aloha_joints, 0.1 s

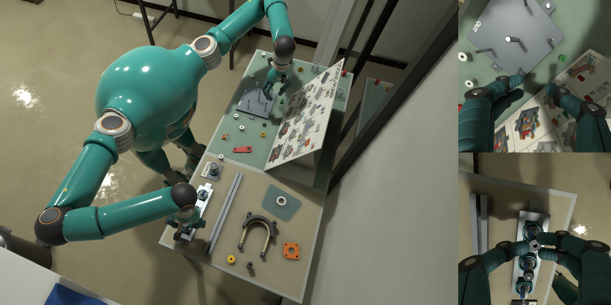R joints 119 93 -81 124 103 -91 -150, 420 -296 61, -7 -9 -99, -88 -45 10, 8, tips 0 -15 129, 12 10 130, -12 11 131. L joints 127 109 -79 132 -69 91 108, 376 323 112, 0 0 -100, 55 84 0, 30, tips 0 24 145, 12 -23 147, -12 -23 147. Torso joints 319. Base. Camera 690 -415 965, -30 41 -86, 81 59 0
[2.209, 1.899, -1.381, 2.300, -1.212, 1.595, 1.889, 0.24, 0.000, 0.024, 0.145, 0.012, -0.023, 0.147, -0.012, -0.023, 0.147, 2.086, 1.627, -1.406, 2.166, 1.800, -1.594, -2.616, 0.07, 0.000, -0.015, 0.129, 0.012, 0.010, 0.130, -0.012, 0.011, 0.131, 0.319, 0.000, 0.000, 0.000]

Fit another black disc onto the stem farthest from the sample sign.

[2.208, 1.899, -1.382, 2.300, -1.213, 1.595, 1.889, 0.24, 0.000, 0.024, 0.146, 0.012, -0.023, 0.147, -0.012, -0.023, 0.147, 2.075, 1.621, -1.410, 2.165, 1.793, -1.588, -2.614, 0.04, 0.000, -0.013, 0.128, 0.012, 0.009, 0.129, -0.012, 0.009, 0.129, 0.319, 0.000, 0.000, 0.000]
